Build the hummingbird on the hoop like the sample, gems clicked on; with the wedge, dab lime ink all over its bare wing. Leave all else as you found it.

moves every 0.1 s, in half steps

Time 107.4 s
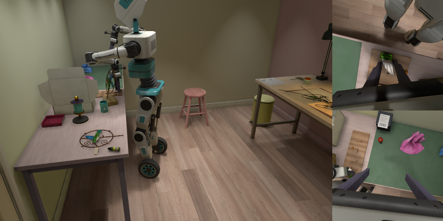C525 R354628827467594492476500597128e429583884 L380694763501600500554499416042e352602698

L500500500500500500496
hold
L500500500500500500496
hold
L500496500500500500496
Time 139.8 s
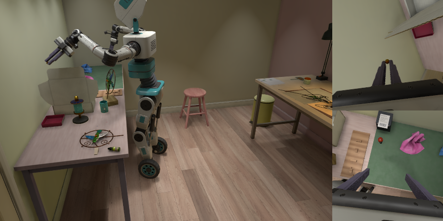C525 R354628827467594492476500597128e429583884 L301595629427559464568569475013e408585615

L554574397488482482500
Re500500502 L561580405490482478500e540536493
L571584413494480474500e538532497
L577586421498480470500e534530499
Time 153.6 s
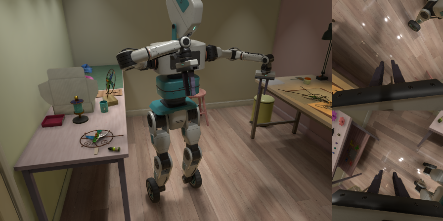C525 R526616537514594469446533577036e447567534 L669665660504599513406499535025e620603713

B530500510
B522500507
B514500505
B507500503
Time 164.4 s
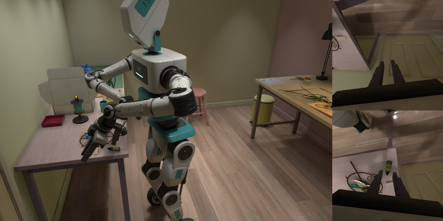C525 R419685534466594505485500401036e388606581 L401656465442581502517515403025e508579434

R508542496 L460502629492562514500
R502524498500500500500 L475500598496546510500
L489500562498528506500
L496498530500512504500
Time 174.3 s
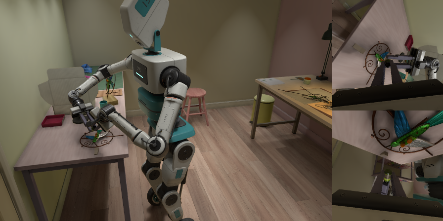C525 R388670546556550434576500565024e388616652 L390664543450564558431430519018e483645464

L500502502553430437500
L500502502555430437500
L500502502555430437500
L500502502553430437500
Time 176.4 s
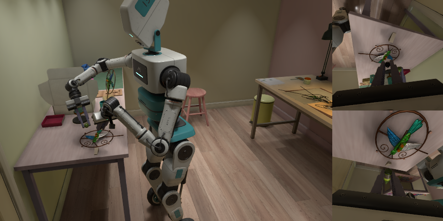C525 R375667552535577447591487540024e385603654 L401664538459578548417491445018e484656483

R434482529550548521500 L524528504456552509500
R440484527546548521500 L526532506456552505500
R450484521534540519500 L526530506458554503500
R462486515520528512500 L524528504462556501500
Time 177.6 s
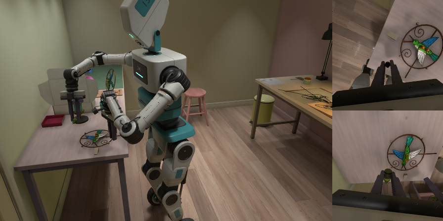C525 R359662559503596473600497498024e381592649 L417683541497600503434496575018e455632475

L512546504492522494500
L506548502
L504544502
L500536502
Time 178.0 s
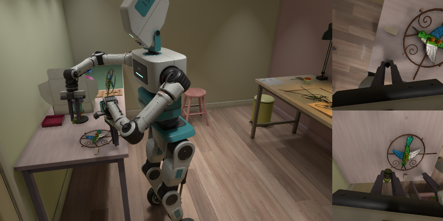C525 R359662559503596472600497498024e381592649 L418693541500600500441501581018e455634477

L500528502
L500520500
L500512498
L500504500
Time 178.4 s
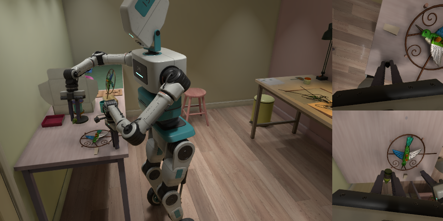C525 R359662559503596472600496498024e381592649 L418698541500600500441500581018e457636477

hold
hold
L500500500500500500512
hold
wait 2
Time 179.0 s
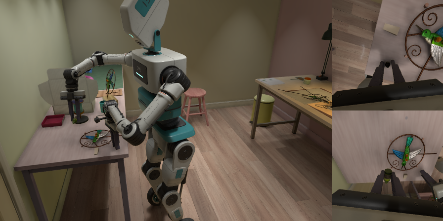C525 R359662559503596472600496498024e381592649 L418698541500600500441500581030e457636477

hold
hold
L500488500
L500468500
L494448498502506500500
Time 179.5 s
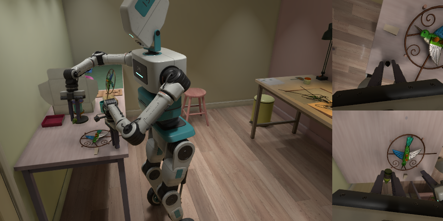C525 R359662559503596472600496498024e381592649 L418694541500600500441500581030e456635477

L484434492504516500500e482466484
L478444490510532502500e488462474
L476472490514552504500
L474492490518564508500
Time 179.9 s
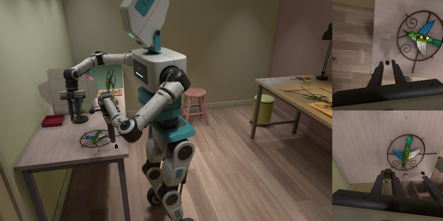C525 R359662559503596472600496498024e381592649 L414684540499600507463493593030e454628472

L472498490520568510500
L474498490518568512500
L474500490518566516500
L472500490518566518500
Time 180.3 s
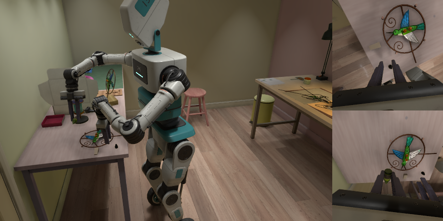C525 R359662559503596472600496498024e381592649 L408683537497597522514478597030e458626465

L474498490518566520500
L474498490518564524500
L474498490516564526500
L474498490516564528500
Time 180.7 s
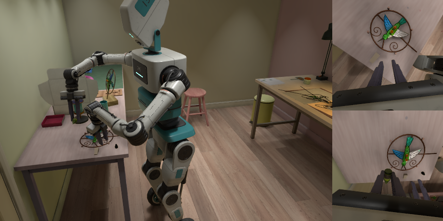C525 R359662559503596472600496498024e381592649 L403683535496593537561473575030e462625461

L472498490516562530500
L474498490516560532500
L474498490515560536500
L474502490513556534500
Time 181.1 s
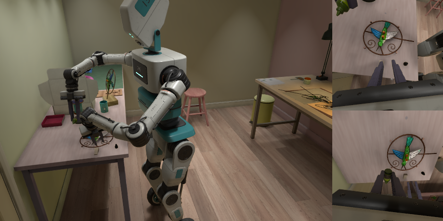C525 R359662559503596472600496498024e381592649 L397682533494586550592485536030e464626459

L474510490512548532500
L480520492508532524500
L488530494504514510500
L494528496
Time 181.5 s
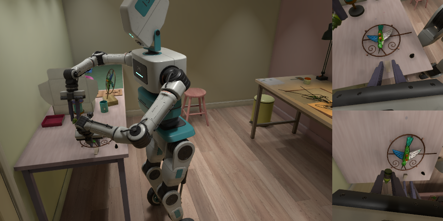C525 R359662559503596472600497498024e381592649 L392686531494582557599500511030e465628461

hold
L500504500
hold
hold
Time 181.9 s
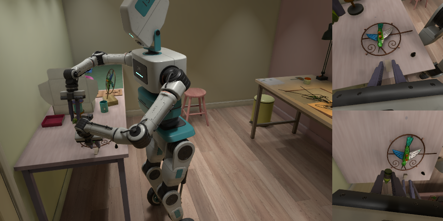C525 R359662559503596472600496498024e381592649 L392688531494582557599500511030e465629461

L500516502
L500532502500500502500
L500536502
L500528500500500500495e498504504
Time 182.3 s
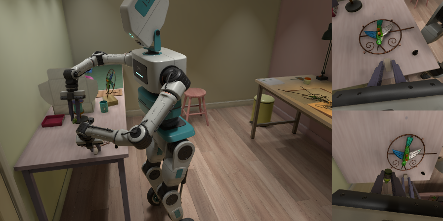C525 R359662559503596472600496498024e381592649 L392695531494582557599500511030e465631463

L500516502
L500506500
hold
L500500500
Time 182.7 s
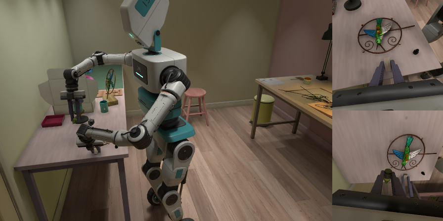C525 R359662559503596472600496498024e381592649 L392696531494582557599500511025e465631463

L500500500500500500495
hold
L500500500500500500495
hold
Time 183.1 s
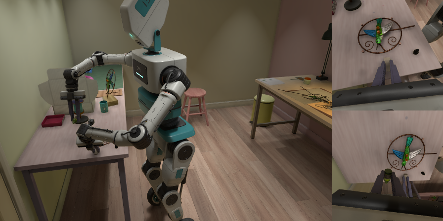C525 R359662559503596472600496498024e381592649 L392696531494582557599500511015e465631463

L500500500500500500497
hold
hold
L500496500
L500482500
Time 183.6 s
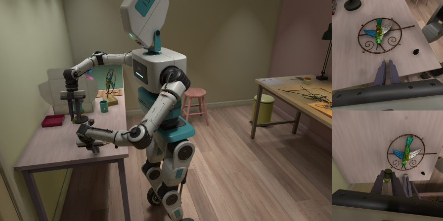C525 R359662559503596472600496498024e381592649 L392696531494582557599500511012e465631463

L496464500
L486444506500492502500
L470434512502482502500
L450446519506464506500
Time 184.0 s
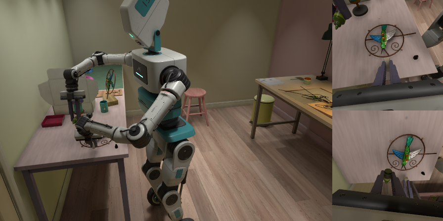C525 R359662559503596472600496498024e381592649 L389685533489582557598501518012e464628461

R500500498502500500500 L432464525510448510500
R500500494516500500500 L426474525514442510500
R500500490530500498500e475478428 L424474525518442510500
R500500486544500499500 L430476523522444510500
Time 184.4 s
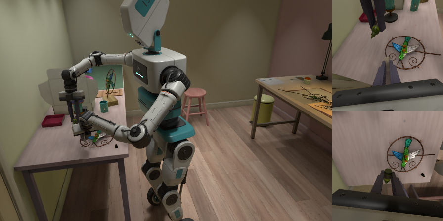C525 R359662558504599483600496498024e378590641 L373678538460574554583504556012e464631463

R500500484554500501500 L438476521522450512500
R498498484558500501500 L452482515516464510500
R498496486558500501500 L468488512510478506500
R500496488550498501500 L482494506
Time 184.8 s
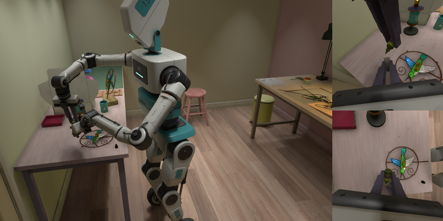C525 R359662555504597526600496496024e375586609 L362674542441565548564501577012e465636468

R502496490538498501500 L494498502502498500500
R502498494520500500500
R500500498
hold
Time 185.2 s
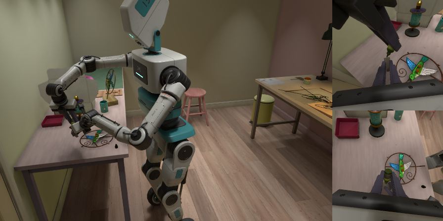C525 R359661553505590543600497496024e379587595 L362673542441564548563500578012e464636469

hold
hold
R500500500500500500495
R500500500
hold
hold
R500500500500500500504
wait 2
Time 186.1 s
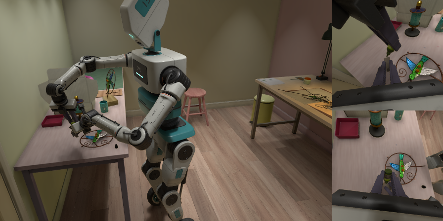C525 R359661553504590542600497496024e379587595 L362673542441564548563500578012e465636468

hold
hold
hold
hold
hold
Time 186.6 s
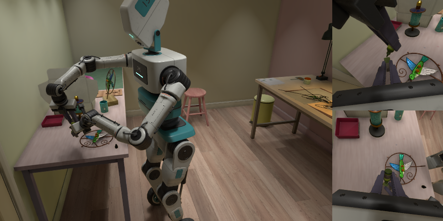C525 R359661553504591542600497496024e379587595 L362673542441564548563500578012e465636468

hold
hold
hold
hold
hold
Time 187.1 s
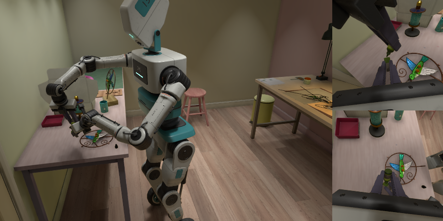C525 R359661553504591542600497496024e379587595 L362673542441564548563500578012e465636468

R500502502484500502507
R500504506466500501500
R500504510452500499500
R500504512446500499500 L504502504
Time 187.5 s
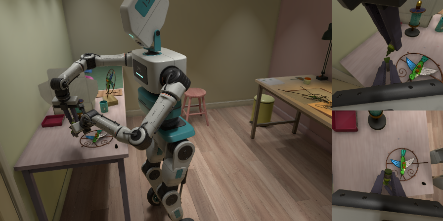C525 R359662554503598522600498497024e375586612 L362673542441564549563500577012e465636468

R500502514442500499500 L518506512494504496500
R500500516442500499500 L536514525488510492500
R502498518452500499500 L559522543480520486500
R502498516464500499500 L581532557472530478500e466476511
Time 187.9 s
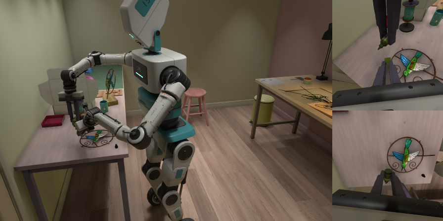C525 R359662558502598481600497498024e378590643 L369676548449572547569502572012e463635469

R500500508480500500500 L591532561470534474500
L589530559472534474500
L571524547480526480500
L546516531490516488500
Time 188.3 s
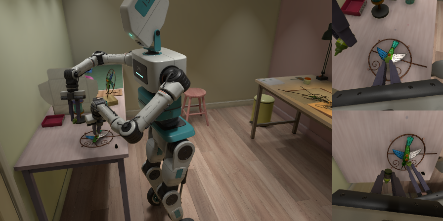C525 R359662559503596472600497498024e381592649 L388683560473587540584502554012e454631475

L524508514496508494500
hold
hold
hold
hold
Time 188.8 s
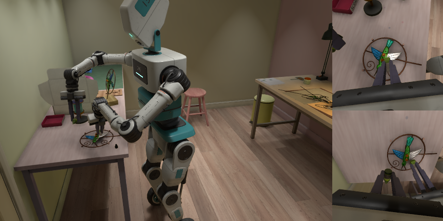C525 R359662559502596472600497498024e381592649 L391684561476589540586500551012e453631476

L500514502
L500528502
L500534502
L500530500
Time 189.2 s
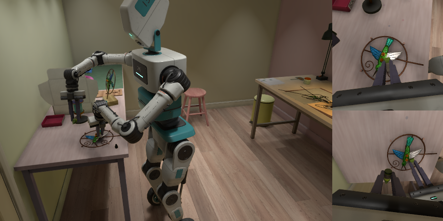C525 R359662559502596472600497498024e381592649 L391689562477589540586500551012e454633477

L500518500
L500504498
L500490498
L502480502
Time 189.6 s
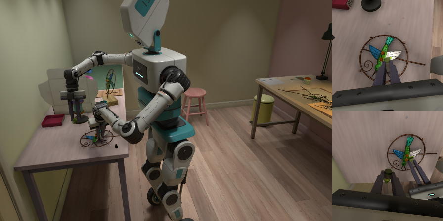C525 R359662559502596472600497498024e381592649 L391690562476589540586500551012e455634477

L512482508
L520492514
L516510510
L506522506
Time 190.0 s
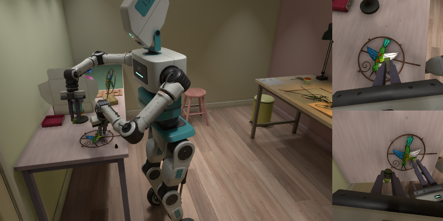C525 R359662559502596472600497498024e381592649 L394689564476589540586500551012e455634477

L500518500
L500504500
L500490500
L498482500
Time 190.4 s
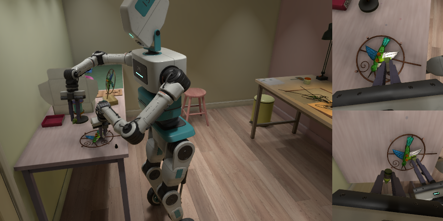C525 R359662559502596472600497498024e381592649 L394690564476589540586500551012e455635478

L490484502
L482492504
L486510504
L494522502
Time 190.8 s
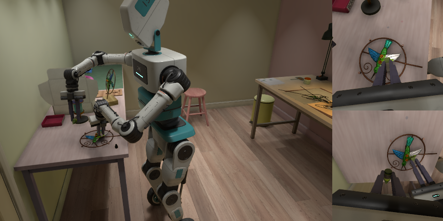C525 R359662559502596472600497498024e381592649 L391689564476589540586500551012e454634479

L500516500
hold
L502492498
L500482500
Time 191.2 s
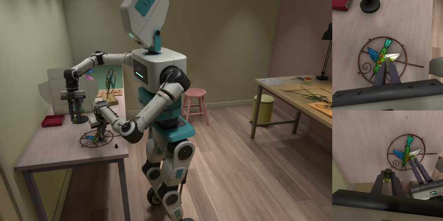C525 R359662559502596472600497498024e381592649 L391690564476589540586500551012e454634479

L498482508
L498492516
L498510510
L498522502
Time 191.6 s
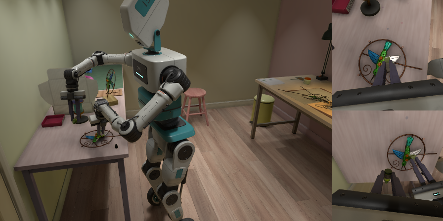C525 R359662559502596472600497498024e381592649 L391689566476589540586500551012e453634480

L500518500
L500504500
L500490500
L500480502
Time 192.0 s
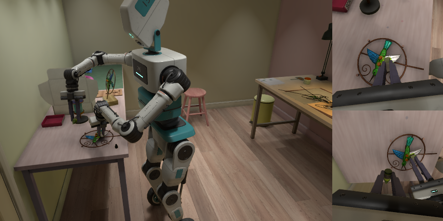C525 R359662559502596472600497498024e381592649 L391690566476589540586500551012e453634481

L494484508
L490494516
L492510512
L498520504
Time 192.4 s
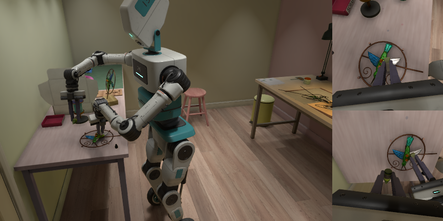C525 R359662559502596472600497498024e381592649 L389689569476589540586500551012e452634483

L500516500
L500504500
L500484500e492488494
L494464494502498500500
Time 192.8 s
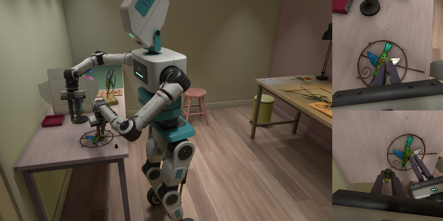C525 R359662559502596472600497498024e381592649 L389689569476589540586500551012e451633483

L472454472506490506500
R500498498502500500500 L447454449514480514500
R500500494516500498500 L427460431522472520500
R500500490532500498500 L419468421526468524500
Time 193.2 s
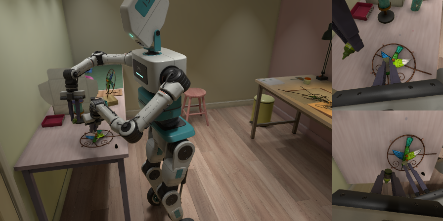C525 R359662559503597477600496498024e379591646 L379680559463582544578502562012e455633475

R500500486546500499500 L421472423528470524500
R500500486554500501500 L431476431526474520500
R500498486558500501500 L447482447518480514500
R498496486556500501500 L465488465510488510500
